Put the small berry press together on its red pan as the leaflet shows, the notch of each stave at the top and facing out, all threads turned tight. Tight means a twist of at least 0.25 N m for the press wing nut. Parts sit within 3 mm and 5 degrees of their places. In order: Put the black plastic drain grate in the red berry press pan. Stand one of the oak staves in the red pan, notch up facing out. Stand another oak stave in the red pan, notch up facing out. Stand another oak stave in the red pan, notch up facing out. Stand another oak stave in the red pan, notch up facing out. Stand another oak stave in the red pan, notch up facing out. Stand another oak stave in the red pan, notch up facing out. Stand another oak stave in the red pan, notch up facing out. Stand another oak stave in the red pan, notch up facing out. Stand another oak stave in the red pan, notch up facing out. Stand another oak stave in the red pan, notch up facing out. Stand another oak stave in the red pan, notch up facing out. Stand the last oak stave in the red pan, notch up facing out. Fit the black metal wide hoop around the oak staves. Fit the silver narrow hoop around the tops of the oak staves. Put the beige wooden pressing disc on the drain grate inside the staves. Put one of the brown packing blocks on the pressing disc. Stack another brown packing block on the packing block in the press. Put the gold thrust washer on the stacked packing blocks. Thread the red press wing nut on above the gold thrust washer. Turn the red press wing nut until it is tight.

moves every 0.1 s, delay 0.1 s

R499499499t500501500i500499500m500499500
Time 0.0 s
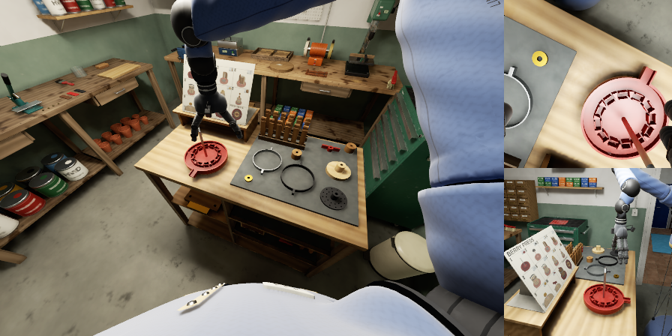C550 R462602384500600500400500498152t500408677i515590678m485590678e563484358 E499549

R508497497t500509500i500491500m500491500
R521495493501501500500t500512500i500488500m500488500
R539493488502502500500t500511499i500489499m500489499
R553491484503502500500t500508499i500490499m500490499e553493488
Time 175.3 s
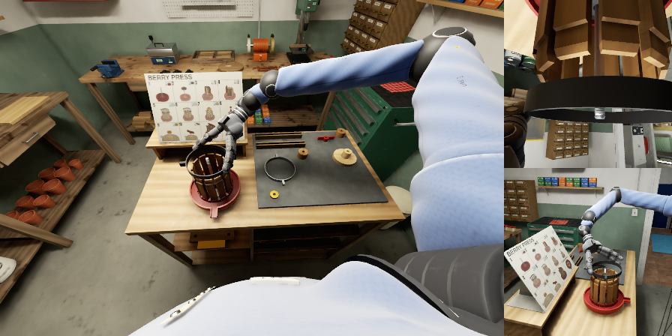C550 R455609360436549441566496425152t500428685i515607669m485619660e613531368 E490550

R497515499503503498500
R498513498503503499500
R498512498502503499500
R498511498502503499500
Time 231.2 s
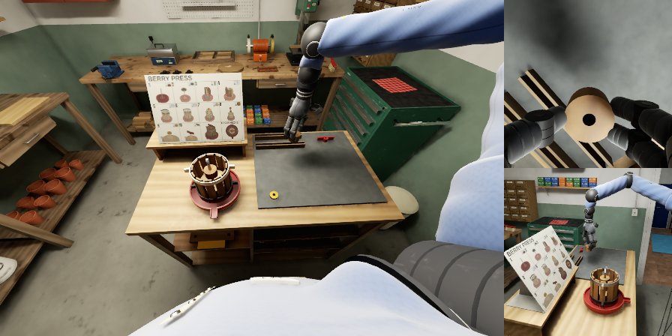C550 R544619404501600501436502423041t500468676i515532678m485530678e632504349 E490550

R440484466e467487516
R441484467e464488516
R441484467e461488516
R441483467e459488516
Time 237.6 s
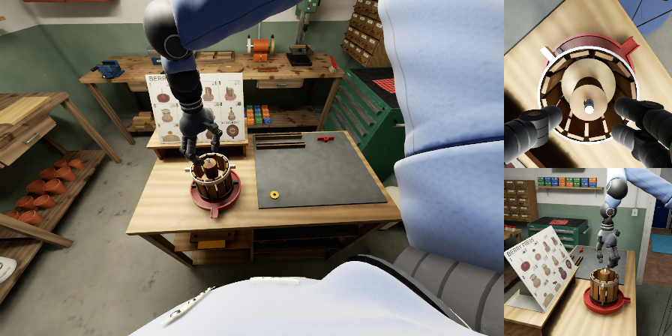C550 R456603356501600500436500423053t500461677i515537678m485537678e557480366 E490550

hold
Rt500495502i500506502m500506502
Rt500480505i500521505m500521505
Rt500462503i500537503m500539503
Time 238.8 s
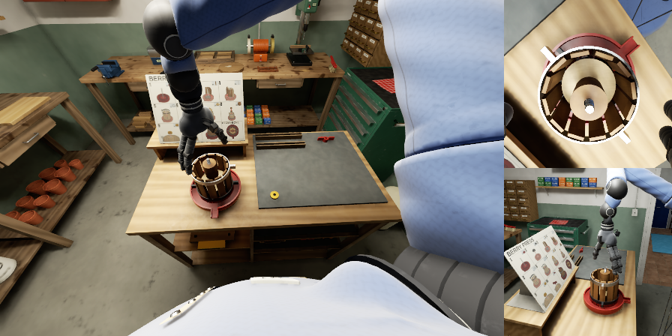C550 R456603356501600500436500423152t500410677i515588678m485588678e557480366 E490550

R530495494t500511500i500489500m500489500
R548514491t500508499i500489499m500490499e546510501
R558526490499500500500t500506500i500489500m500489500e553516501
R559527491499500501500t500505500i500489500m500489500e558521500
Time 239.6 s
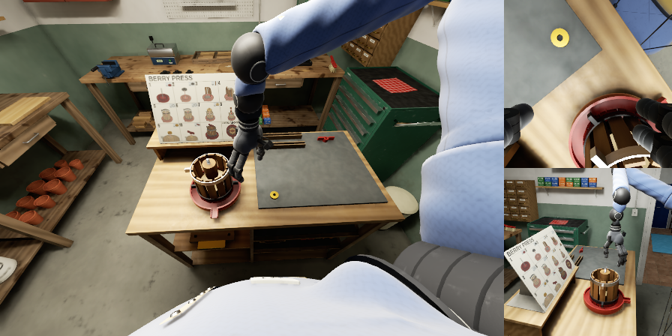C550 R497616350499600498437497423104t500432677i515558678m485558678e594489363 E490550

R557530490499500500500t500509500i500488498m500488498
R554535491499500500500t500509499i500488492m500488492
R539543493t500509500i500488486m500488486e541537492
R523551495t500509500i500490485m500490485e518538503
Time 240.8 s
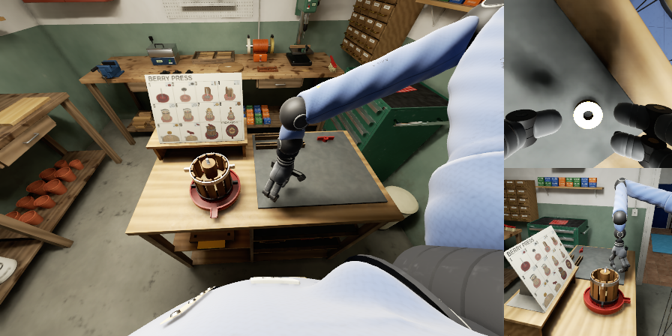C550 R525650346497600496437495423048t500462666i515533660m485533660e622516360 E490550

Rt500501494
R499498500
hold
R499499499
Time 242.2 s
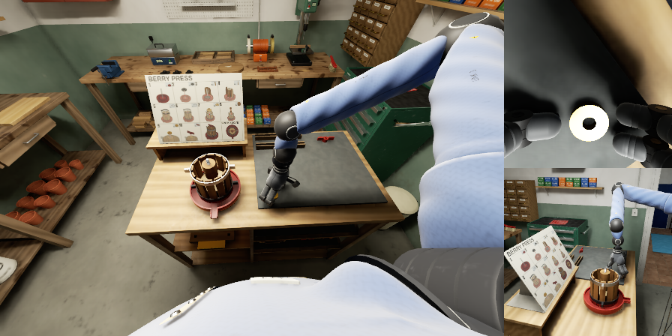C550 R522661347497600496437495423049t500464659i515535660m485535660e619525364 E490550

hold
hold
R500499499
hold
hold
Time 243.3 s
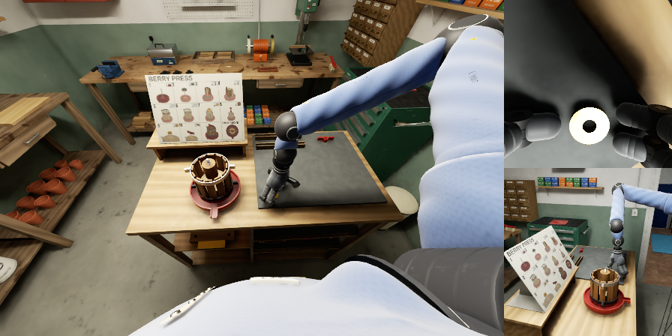C550 R522662347497600496437495423048t500464658i515535660m485535660e618526365 E490550

hold
hold
hold
hold
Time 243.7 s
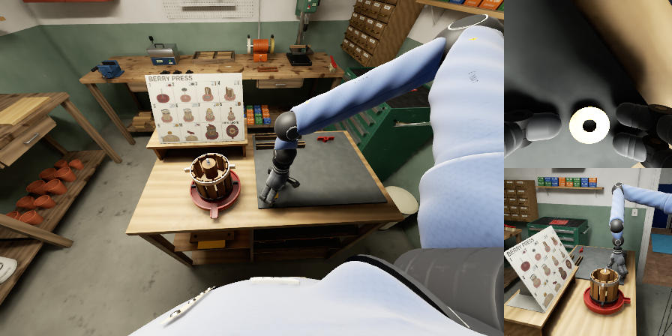C550 R522662347497600496437495423048t500464659i515535660m485535660e619526364 E490550

hold
Rt500505500i500495500m500495500
hold
hold
Rt500506500i500496501m500496501
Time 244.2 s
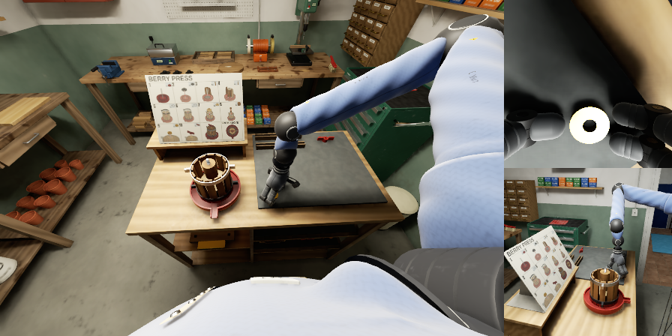C550 R522662347497600496437495423040t500468659i515531660m485531660e619526364 E490550

Ri500496501m500496501
Ri500495500m500495500
Rt500502500i500495500m500495500
Rt500502500i500495500m500495500
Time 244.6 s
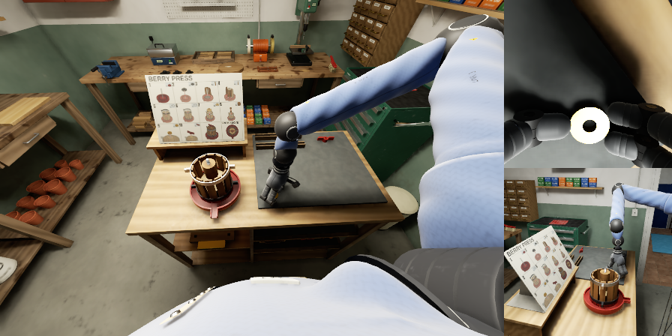C550 R522662347496600496437495423031t500473659i515526660m485526660e619526364 E490550

Rt500503500i500495500m500499500
Rt500498500i500495500
R500500498t500501499i500499499m500497499
Rt500504498i500497498m500495498
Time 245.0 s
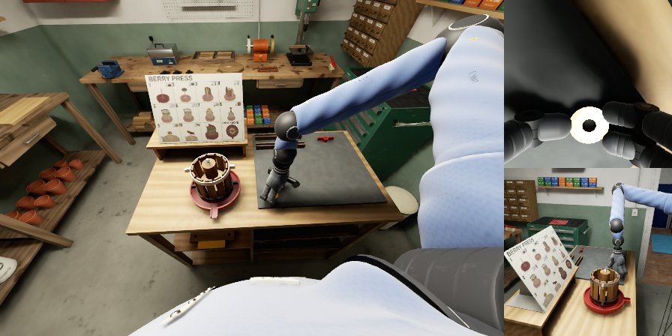C550 R522662347496600496437495423028t500473659i515522661m485525660e619526364 E490550

Rt500505497m500495498
Rt500506497i500497498m500495498
hold
Rt500506498i500495498m500494498
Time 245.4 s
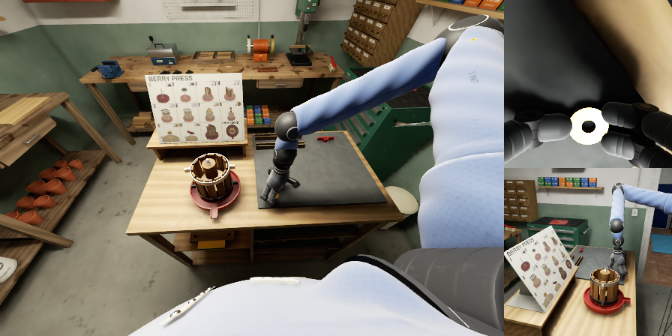C550 R523662347496600496437495423026t500474658i515522660m485524660e619526364 E490550

R499500499
hold
Rm500493498
Rt500507497i500494498m500492497
Rt500508497
Rm500491497
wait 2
R499486499
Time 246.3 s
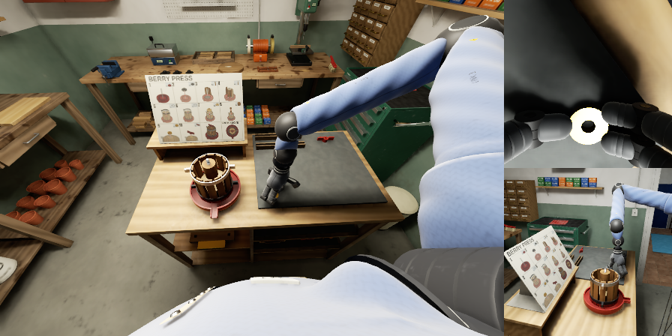C550 R522662347496600496437494423026t500474658i515522660m485524660e619526364 E490550

R498472499
R496456499m500492496e506470490
R491446500t500506498i500495498m500493497e500463490
R482442501t500507497i500494497m500492496e493461493
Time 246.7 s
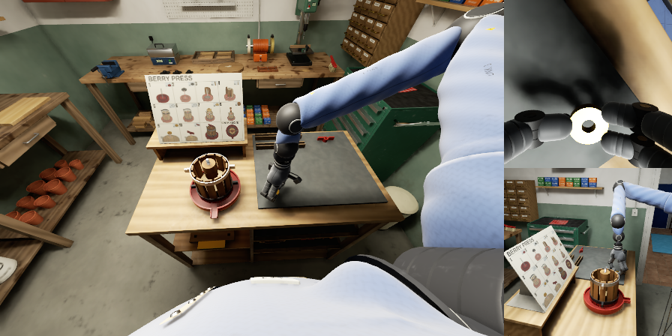C550 R521649347496600496437495423026t500474658i515522660m485524661e620514361 E490550

R473444502t500508497m500491496e484461496
R463450504
R455457505499501499500
R448465506e455475511
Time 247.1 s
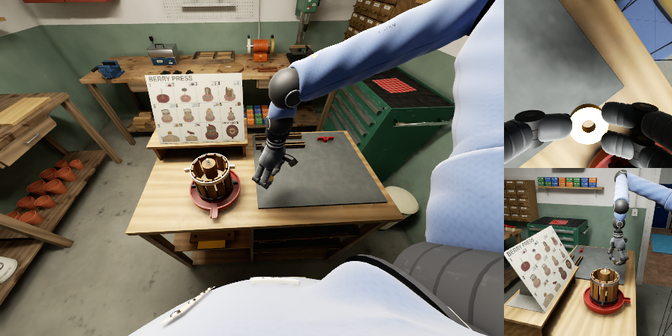C550 R512629348496600497437495423026t500474658i515521660m485524661e613501361 E490550

R444471506e451478511
R442474506e451482510
R443475505e452485508
R443475506e453486506
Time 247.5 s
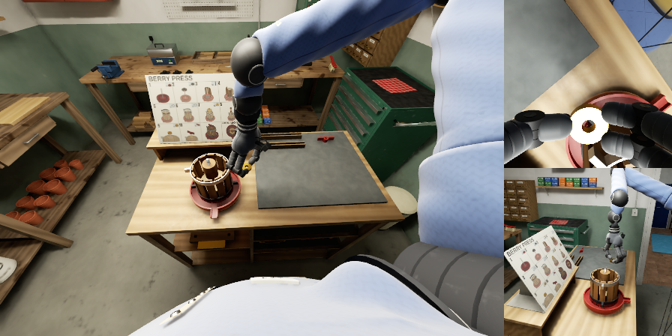C550 R489616351497600496436495423026t500474658i515521660m485524661e591491365 E490550

R443475506e453488505
R444477506e454489503
R449482505e458493502
R465498503e471503504
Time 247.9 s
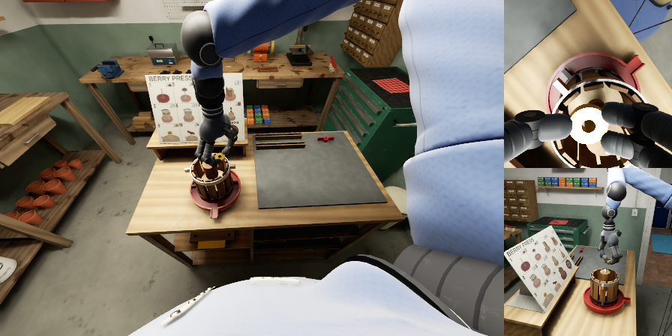C550 R462605355497600496436495423026t500474658i515521660m485524661e565483367 E490550

R483511501e485511507
R495512500e496510506
hold
hold
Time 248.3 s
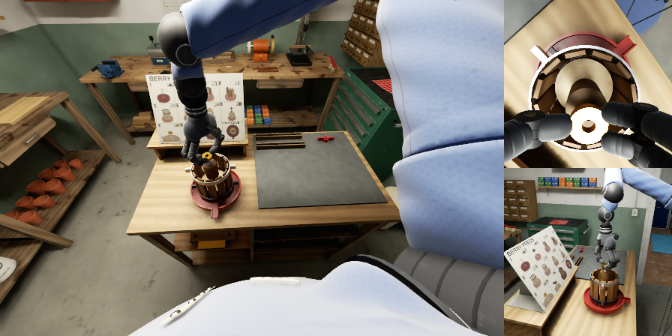C550 R456608356497600496436495423026t500474658i515521660m485524661e561486369 E490550

hold
hold
hold
R500500498500500501500
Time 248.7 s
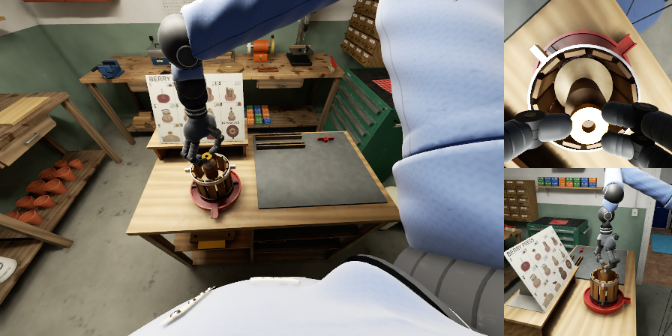C550 R455608356497600496436495423026t500474658i515521660m485524661e560486369 E490550

R500502498499500503500
R500503498498500503500
R500504499
R499504499
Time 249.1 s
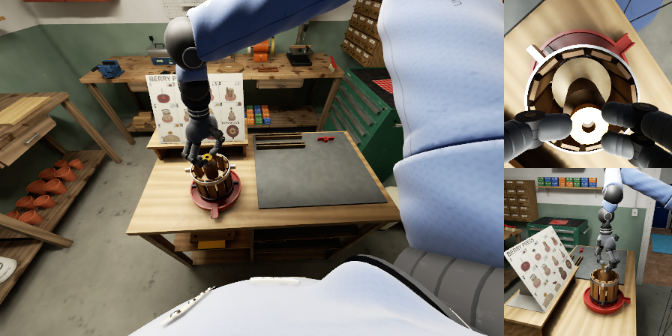C550 R456610355494600494436492423026t500474658i515521660m485524661e563488370 E490550

R498505499
R498505499
R499504499
R499504499
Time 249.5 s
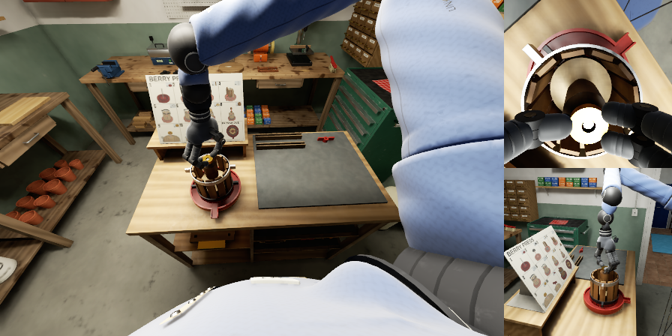C550 R456612356494600494436491424026t500474658i515521660m485524661e563490371 E490550

R499505499
R499505499
R499505499
R499505499
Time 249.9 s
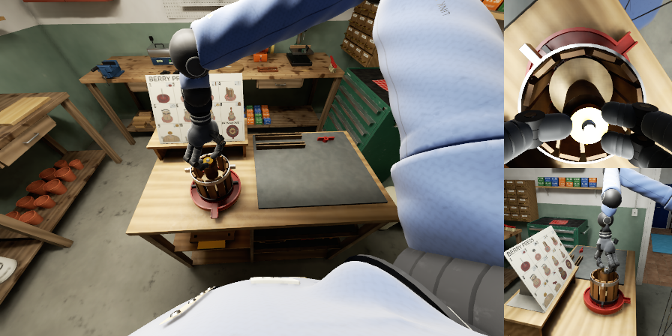C550 R456615356494600494436491424026t500474658i515521660m485524661e563492371 E490550

R499504499
R499499499
hold
hold
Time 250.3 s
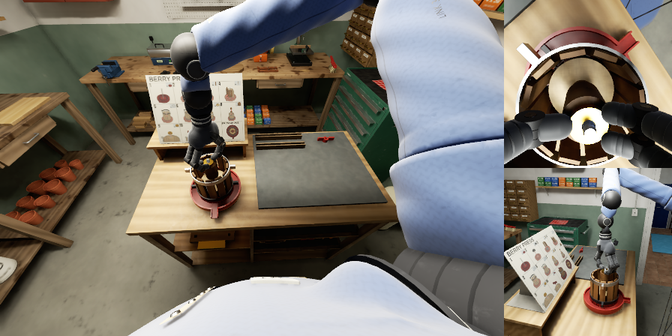C550 R456616356494600494436491424026t500474658i515521660m485524661e562493372 E490550

hold
hold
hold
Rm500490495
Rt500508496i500493497m500491496
R499501499
hold
hold
R499499499
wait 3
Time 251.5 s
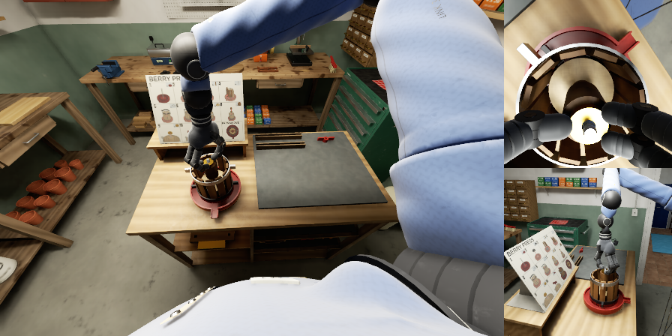C550 R456616356493600494436491424027t500473658i515522660m485524661e562493372 E490550

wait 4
Rt500508497i500494497m500492497
Rt500503499i500497499m500496499
R499500499t500499500i500501500m500501500
Rt500498500i500502500m500502500
Rt500497500i500503500m500503500
Rt500496500i500504500m500504500
R500500499t500491501i500510500m500509500
Rt500491501m500507499
Rt500492501i500506500m500504499
Ri500502500
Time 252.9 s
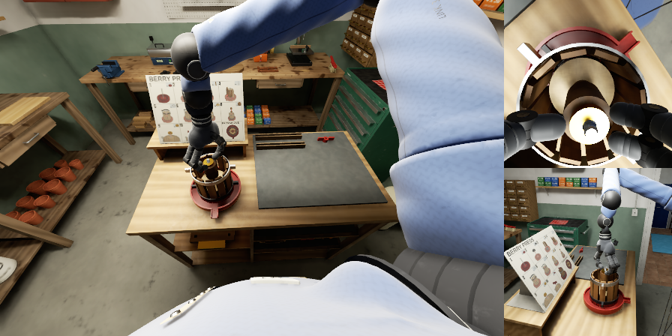C550 R456616356494600494436491424042t500467658i515531660m485532661e563493372 E490550

Rt500501500
Rt500503500
R499498498
R499489498t500502500
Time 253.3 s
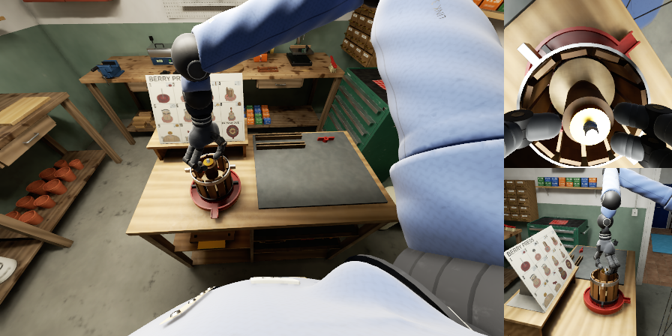C550 R456616356494600494436491424046t500464658i515533660m485533660e563493372 E490550

R500476499
R511467506501499500500
R527465514501497500500e533480486
R542479522500496499500e544488488
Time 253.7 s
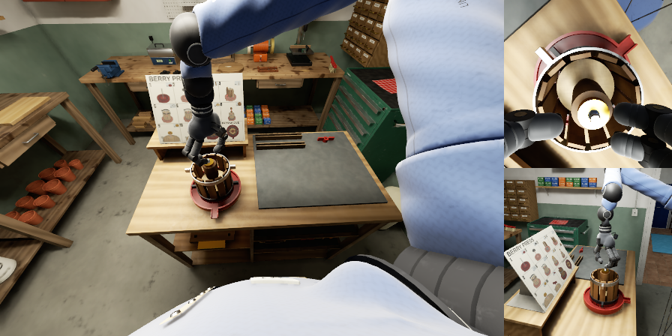C550 R460606358493600495437492423044t500466658i515533660m485533660e567489369 E490550

R551499527500495499500e548502492
R553513529500495499500e547511494
R553516530501495499500e546513493
R554516530501495498500e545512491
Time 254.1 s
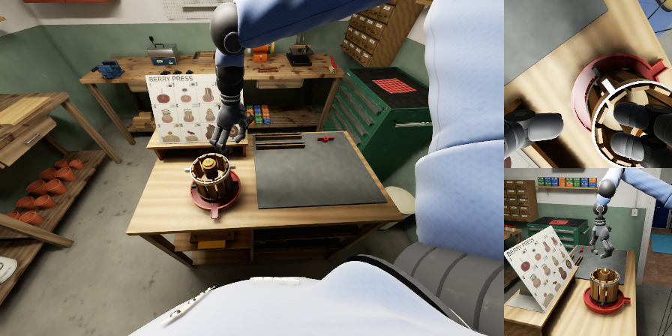C550 R481607370494600494443492418044t500466658i515533660m485533660e586487365 E490550

R554515529501494498500e543512490
R554515528501494499500e541511488
R554515529502494499500
R554515529502494498500
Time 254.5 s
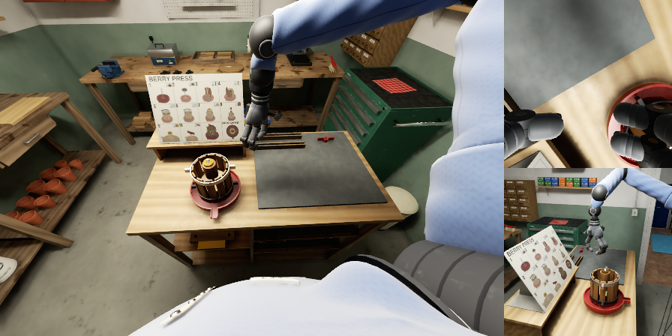C550 R505614383495600494450493414044t500466658i515533660m485533660e605492360 E490550

R554515529502494498500
R554515530502494499500e533512486
R554514529502494499500e530510486
R554514529502494498500e528511487
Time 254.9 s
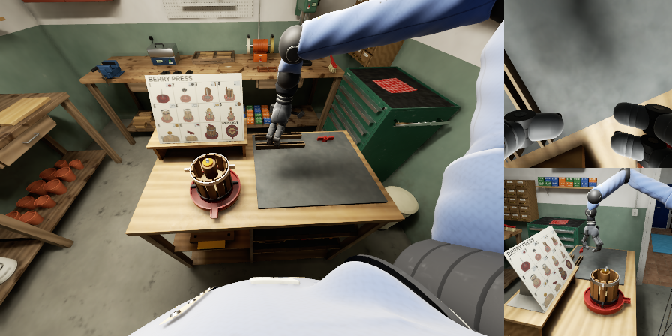C550 R531622397497600496460495409044t500466658i515533660m485533660e624498353 E490550

R554514530502494498500e526513488
R553515530502494499500e523514489
R554515530502494499500e521512489
R554514530502494499500e519514491
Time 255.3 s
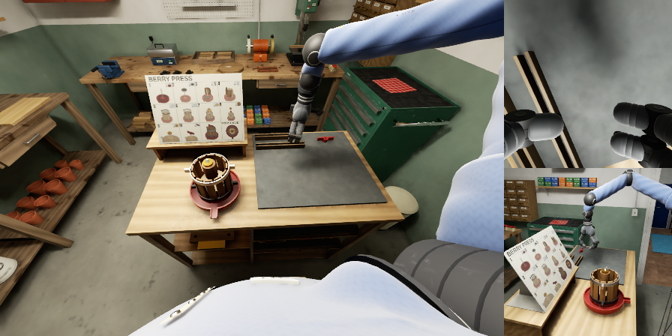C550 R555629410498600497468496405044t500466658i515533660m485533660e634503347 E490550

R554513530502494499500e522526492
R554514530502494498500
R555516529502495498500
R554514530502495499500
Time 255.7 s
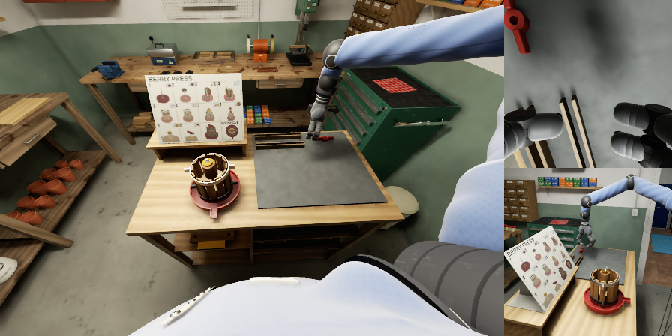C550 R576635422499600498476497403044t500466658i515533660m485533660e641510345 E490550

R553514530502496499500e511522497
R553513530502496499500e508524500
R552514528502496499500e503517502
R540514522
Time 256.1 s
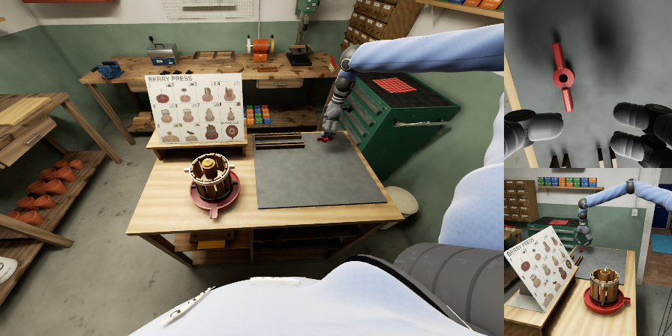C550 R602643436499600498483498401044t500466658i515533660m485533660e645519343 E490550

R525513515502499499500e499516505
R511509507e499516505
R503502502
hold
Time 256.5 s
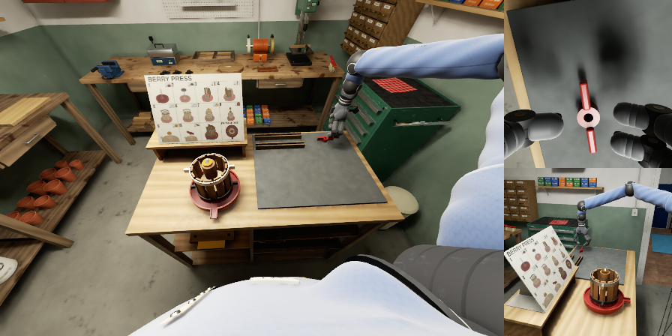C550 R610647440499600499484499401044t500466658i515533660m485533660e645523344 E490550

hold
hold
R499499499
R497502499500498499500
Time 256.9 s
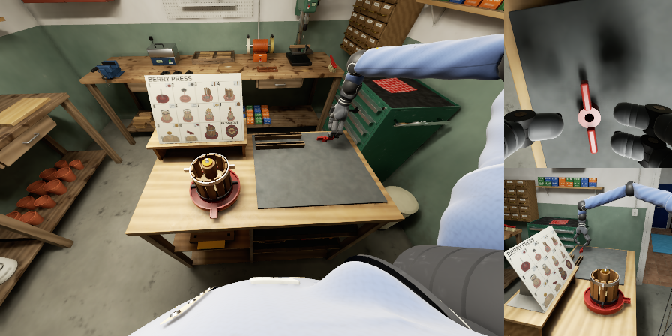C550 R610647440500600500484500401044t500466658i515533660m485533660e646523344 E490550

R493509499500490499500e495511507
R489517500501485500500e496517507
R490522500501487500500e495519508
R493523499500492500500
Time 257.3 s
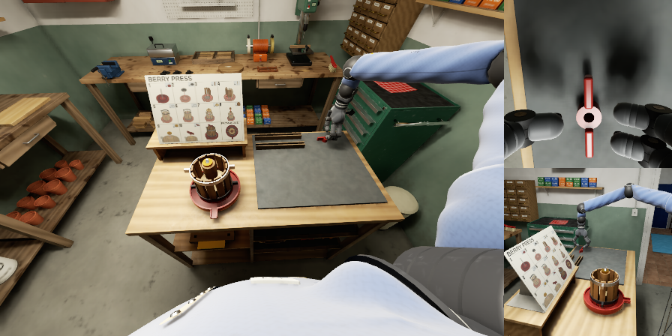C550 R607653441500600500499500400044t500466658i515533660m485533660e645526345 E490550

R496522499500496500500
R498518499
R499509498
hold
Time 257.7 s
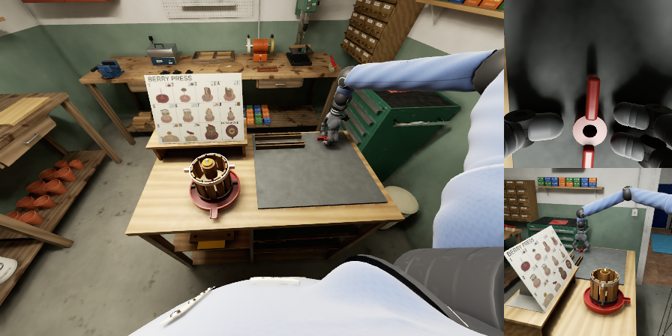C550 R606662441500600500504500400044t500466658i515533660m485533660e643531347 E490550

R499498499
hold
Rt500506500i500495500m500495500
hold
Rt500505500i500495500m500495500
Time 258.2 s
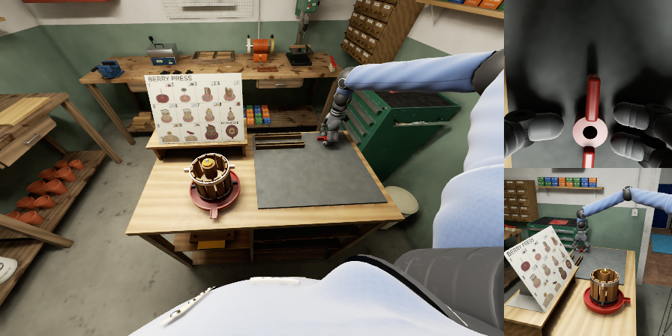C550 R606662441500600500504500400042t500467658i515532660m485532660e643532347 E490550

Rt500503500i500495500m500495500
Rt500502500i500495500m500495500
Rt500502500i500495500m500495500
Rt500503500i500495500m500495500
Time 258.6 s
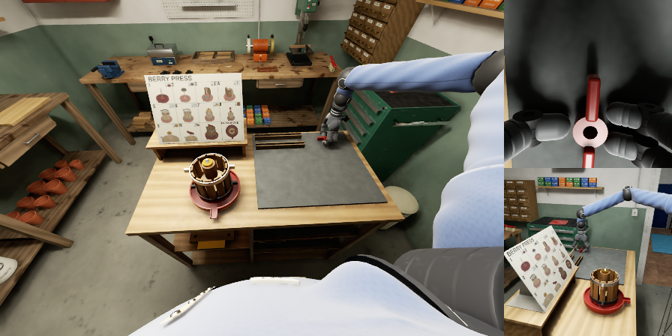C550 R606662441500600500504500400030t500473659i515525660m485525660e643532347 E490550

Rt500503500i500495500m500495500
Rt500504500i500495500m500495500
Rt500504500i500500499m500495500
Rt500500499i500499499m500499499
